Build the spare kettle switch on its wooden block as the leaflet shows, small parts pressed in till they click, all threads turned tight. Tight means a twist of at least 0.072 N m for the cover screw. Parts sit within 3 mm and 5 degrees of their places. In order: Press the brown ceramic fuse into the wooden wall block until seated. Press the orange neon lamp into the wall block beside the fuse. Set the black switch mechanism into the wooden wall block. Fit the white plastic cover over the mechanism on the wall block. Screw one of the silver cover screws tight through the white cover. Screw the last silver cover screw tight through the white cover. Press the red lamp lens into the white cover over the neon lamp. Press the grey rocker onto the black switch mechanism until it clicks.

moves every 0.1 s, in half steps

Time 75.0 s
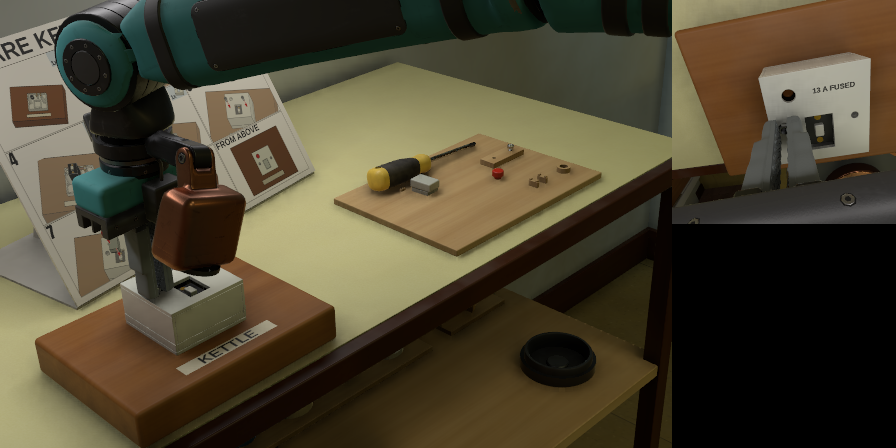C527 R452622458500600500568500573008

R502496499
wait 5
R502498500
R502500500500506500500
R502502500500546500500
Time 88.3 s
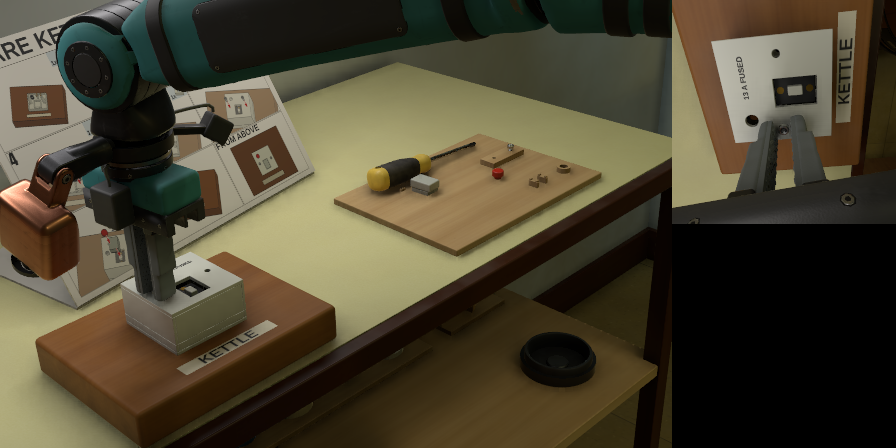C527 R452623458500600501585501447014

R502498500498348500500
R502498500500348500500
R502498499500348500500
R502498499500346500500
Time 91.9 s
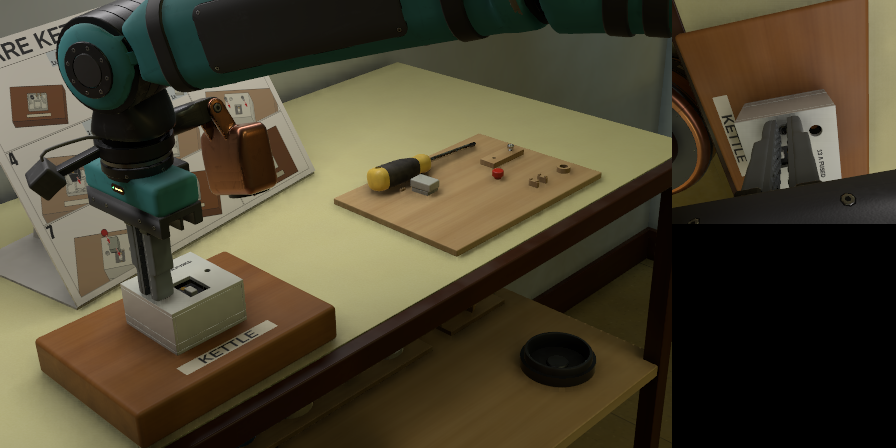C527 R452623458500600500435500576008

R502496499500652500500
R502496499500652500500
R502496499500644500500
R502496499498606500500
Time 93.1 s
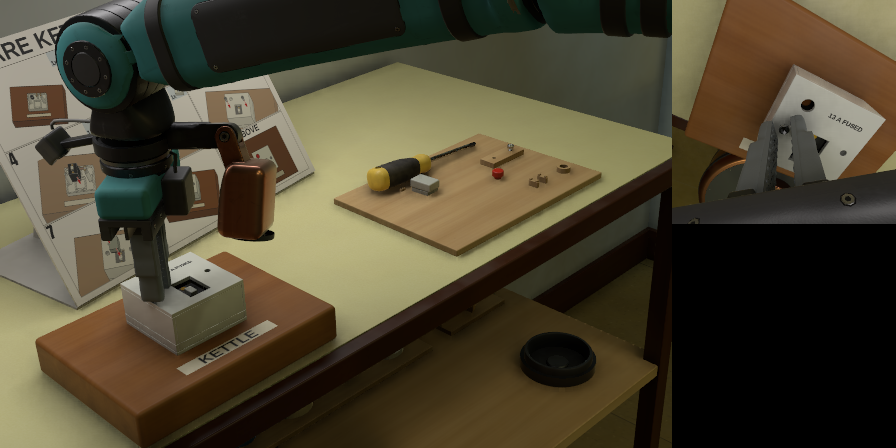C527 R452623458500600500511500599013

R502498500500354500500
R502498500500350500500
R502498500500348500500
R502498499500348500500
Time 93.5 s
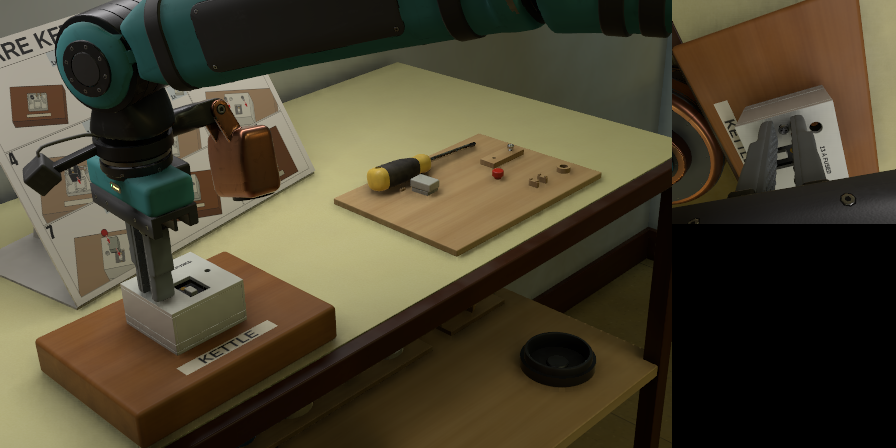C527 R452623458501600499428501569014

R502498499500348502500
R502498499500348502500
R502496500500348502500
R502496500502348500500
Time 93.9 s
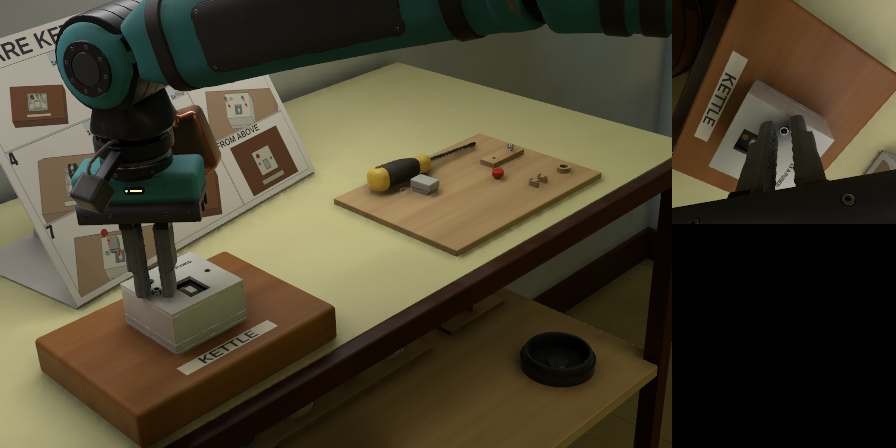C527 R452623458500600500400500493014

R502496500502348500500
R502498499500348500500
R502498499500348500500
R502498500500346502500
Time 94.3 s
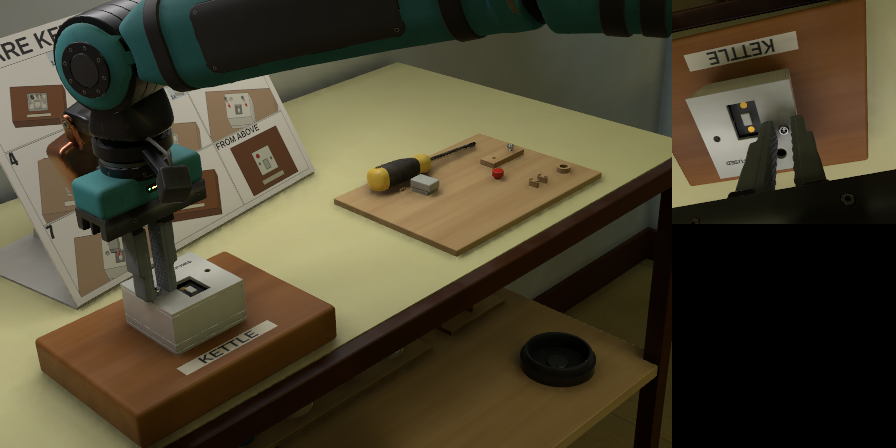C527 R452623458501600500438501421014

R502498500500346502500
R502498500498348500500
R502498499500348500500
R502498499500348500500
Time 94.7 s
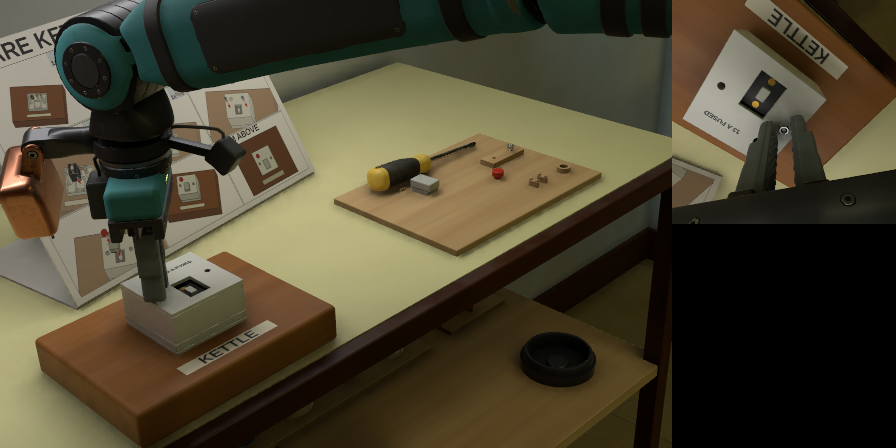C527 R452623458500600501517500402014

R502496499500348500500
R502496500498348500500
R502498500498348500500
R502498500498348500500
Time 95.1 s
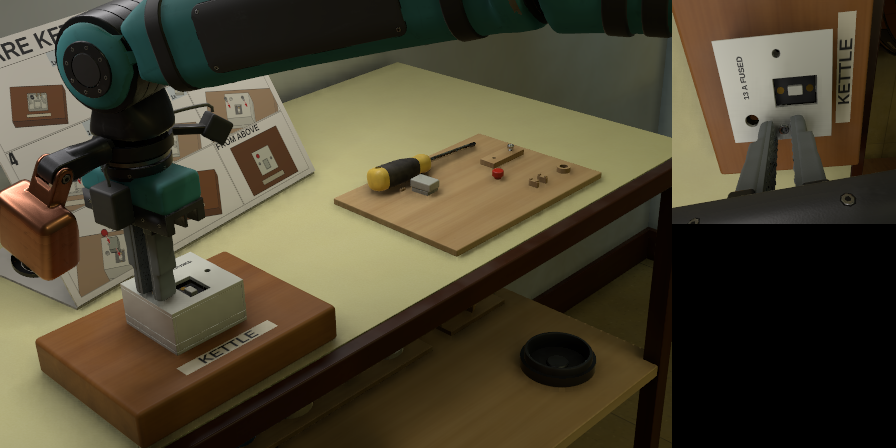C527 R452623458500600500579500438014

R502498500500348500500
R502496500500348500500
R502498500500348500500
R502498499500348500500
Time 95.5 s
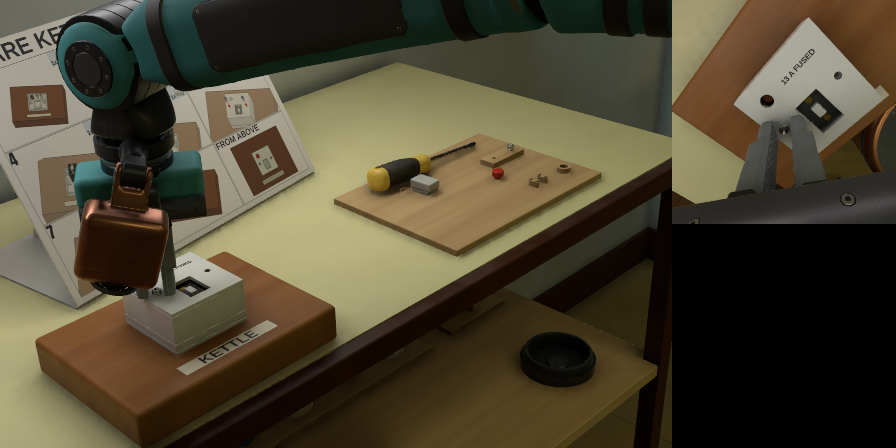C527 R452623458500600500599500517014

R502498499500356500500
R502498499500394500500
R502496500500438500500
hold
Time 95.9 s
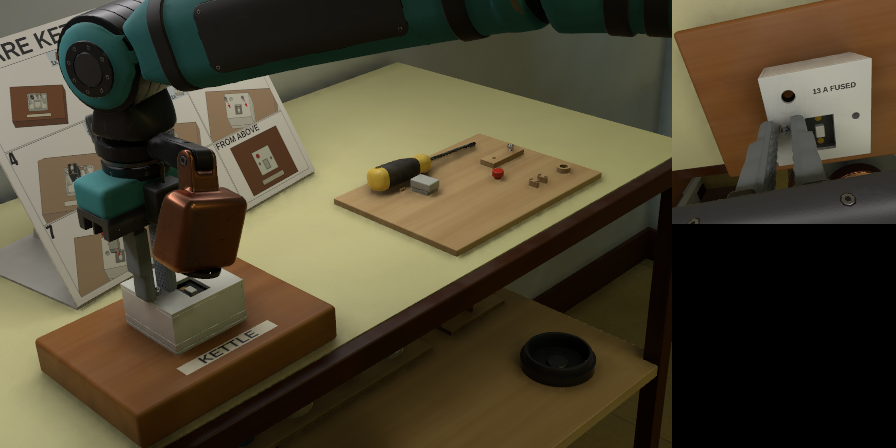C527 R452623458500600500568500573014

hold
R502498499
hold
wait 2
R502498500500548500486
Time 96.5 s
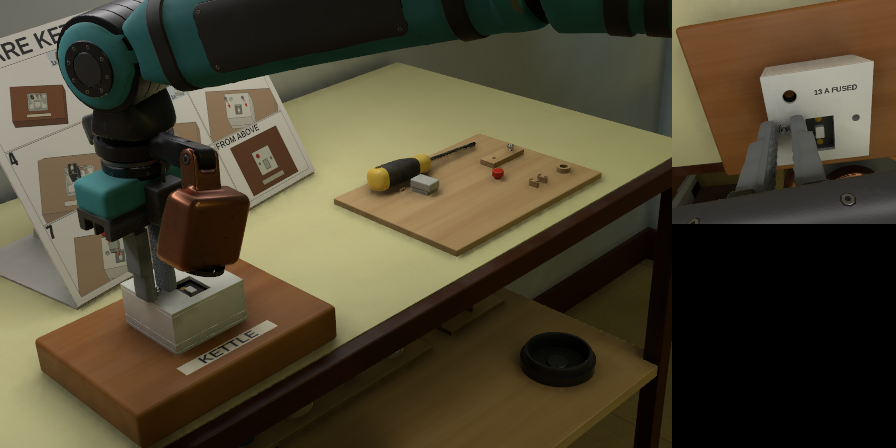C527 R452623458500600500566500575014

R502498500500594500500
R502498500500632500500
R502498500500646500500
R502498500500650500500
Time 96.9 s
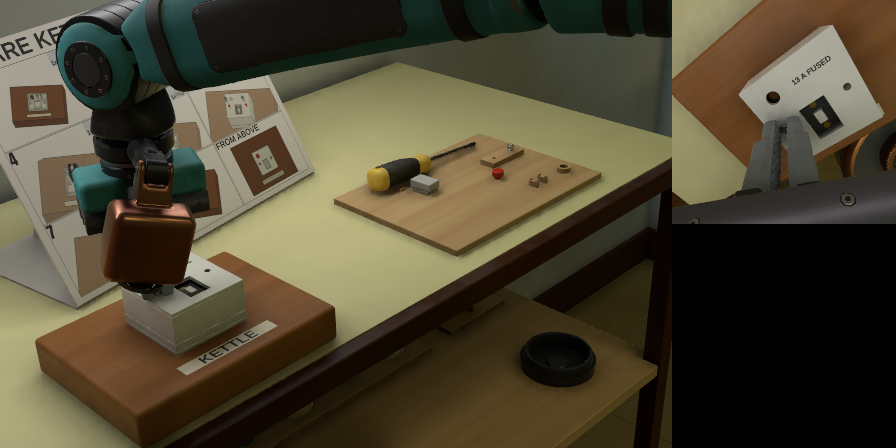C527 R452623458500600500596500527008

R502498500500652500500
R502498500500652500500
R502498500500652500500
R502498500502652500500
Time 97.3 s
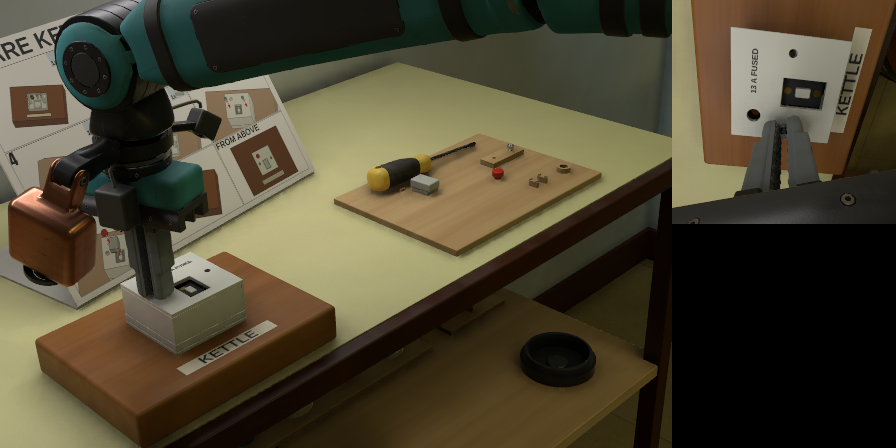C527 R452623458500600500585499447008

R502498500502652500500
R502498500502652500500
R502496500502652500500
R502496500502652500500
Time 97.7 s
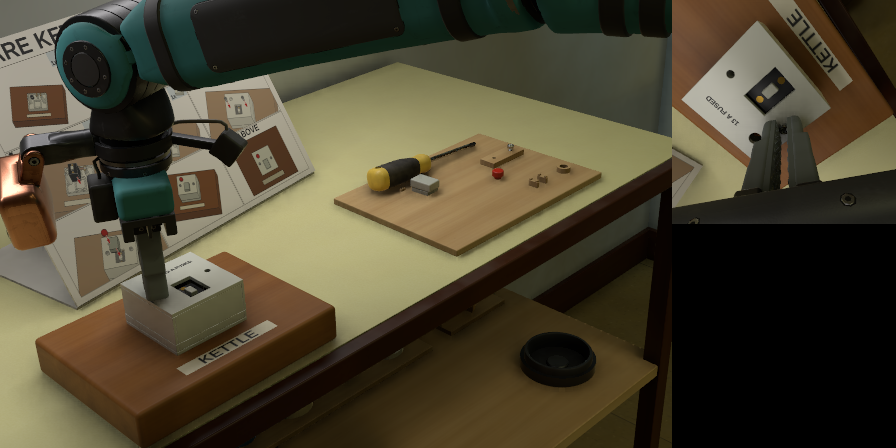C527 R452623458500600500517500401008

R502496500502652500500
R502496500502652500500
R502496500502652500500
R502496499502652500500
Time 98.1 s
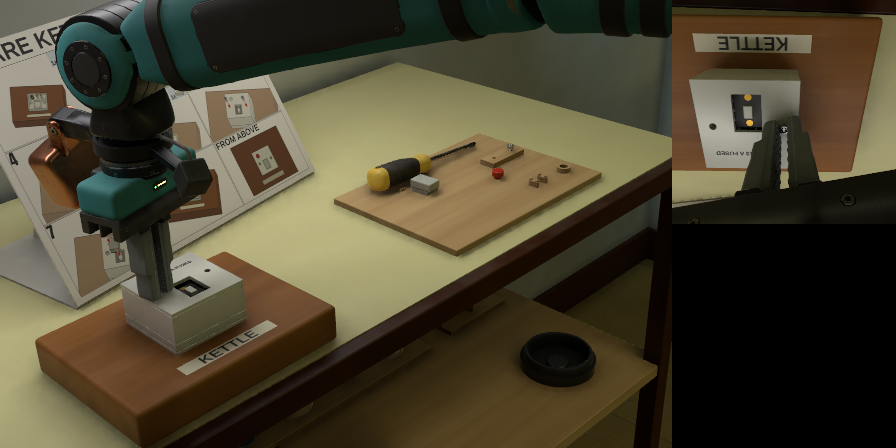C527 R452623458500600500447500415008

R502496499502652500500
R502496499500652500500
R502496499500652500500
R502496499500652500500
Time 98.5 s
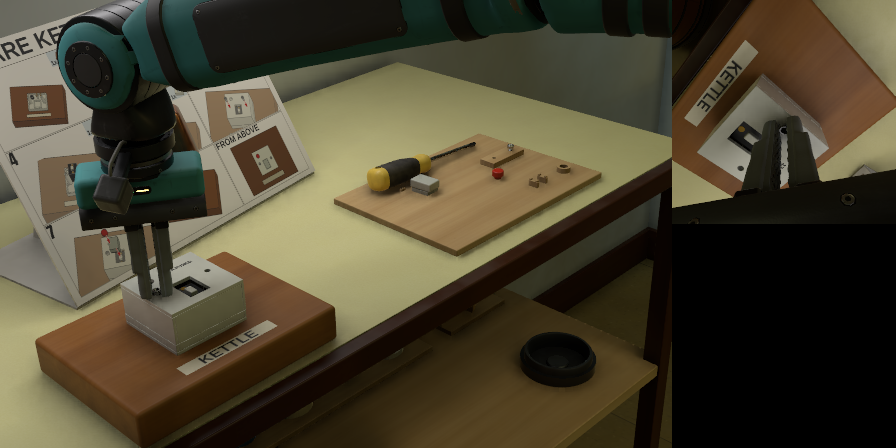C527 R452623458500600500402500482008

R502496499500652500500
R502496499500652500500
R502496499498652500500
R502496500498652500500
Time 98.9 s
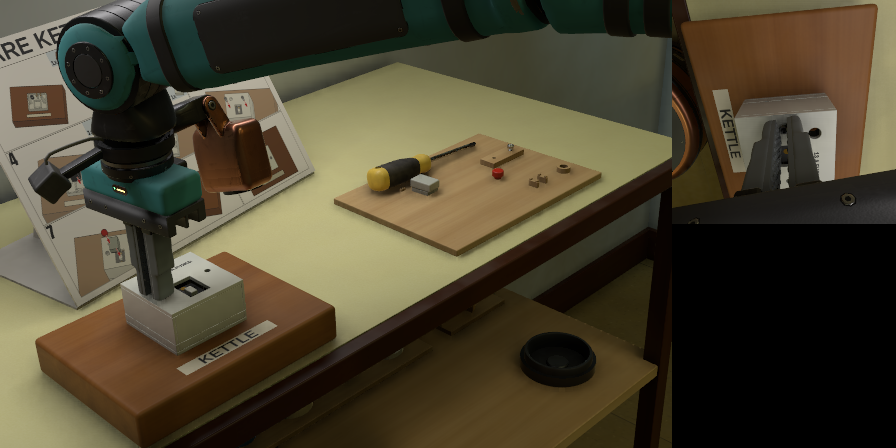C527 R452623458500600501428499569008

R502496500498652500500
R502496500500654500500
R502496500500646500500
R502496500500606500500
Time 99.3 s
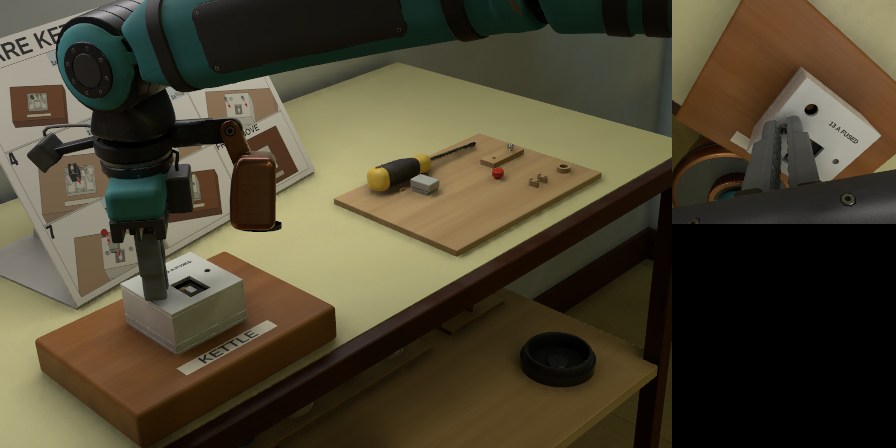C527 R452623458500600500492500600008

R502496500500560500500
hold
hold
hold
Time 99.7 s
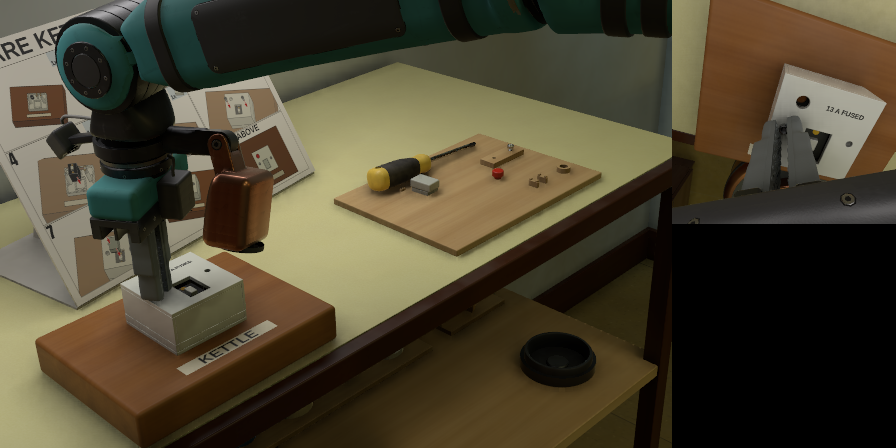C527 R452623458500600500528500596008

hold
R502496500500454500510
R502496500500408500506
R502496499500370500500
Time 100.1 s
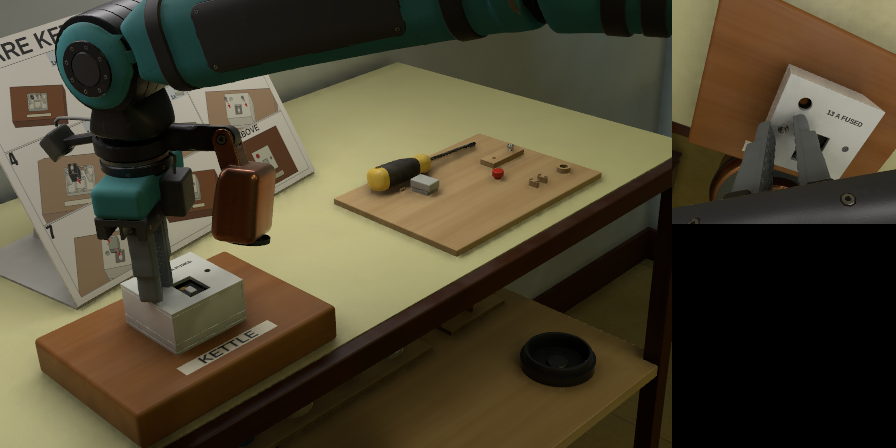C527 R452623458500600500510500599013

R502498499500354500500
R502498499500350500500
R502498499500348500500
R502498500500348500500
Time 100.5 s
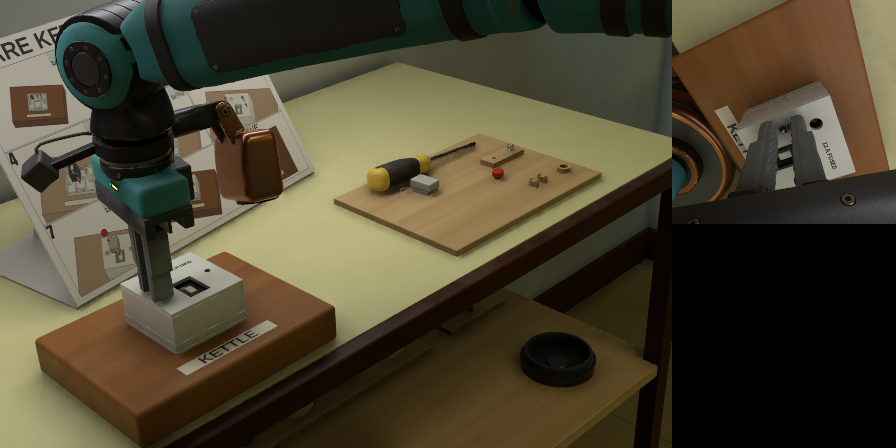C527 R452623458500600500435500576014

R502498500500348500500
R502498500500348502500
R502498499500348502500
R502498499500348502500
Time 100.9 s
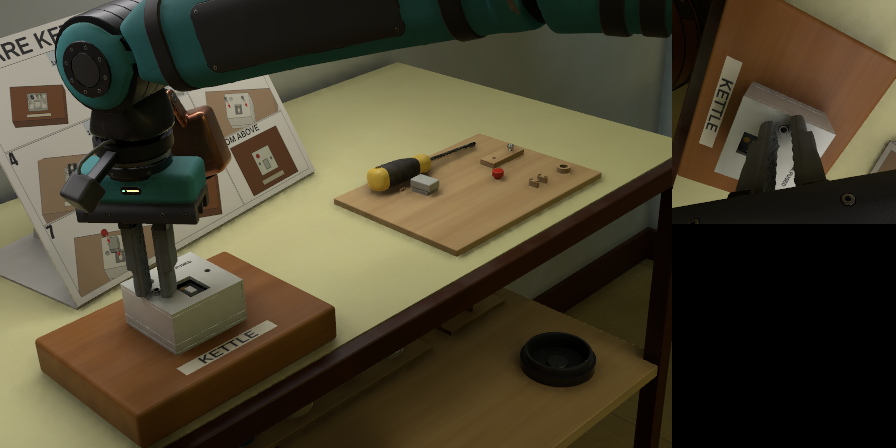C527 R452623458500600500401500514014

R502496499500348500500
R502496500500348500500
R502496500500346500500
R502498500500346500500
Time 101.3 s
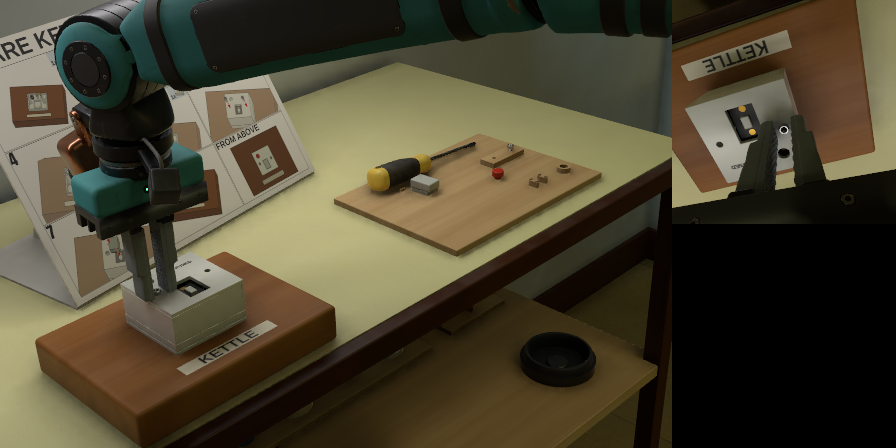C527 R452623458500600500423500436014

R502498499500348500500
R502498499500348500500
R502498499500348500500
R502498500498348500500
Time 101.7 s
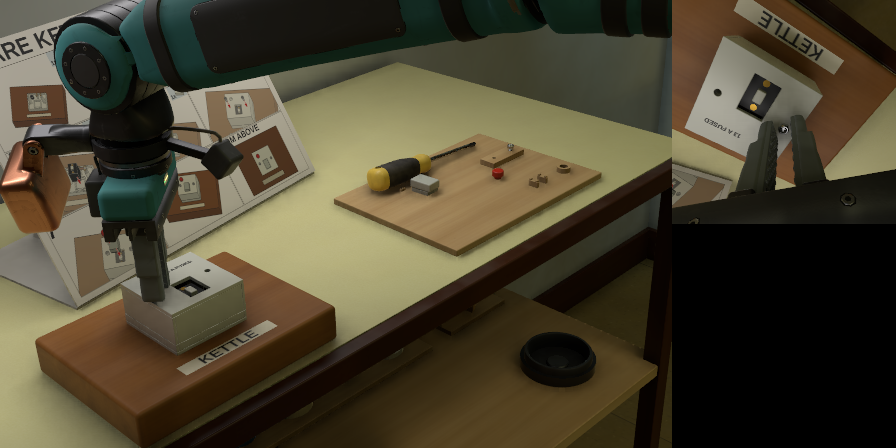C527 R452623458500600501507501400014

R502498500498348500500
R502498500498348500500
R502498500498348500500
R502496500500348500500
